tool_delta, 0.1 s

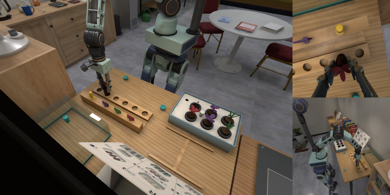R -215 564 608, 0 100 -1, -84 0 54, 37. Camera 644, 2 73 69, 100 -3 0

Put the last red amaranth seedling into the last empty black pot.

R500500486500500500490
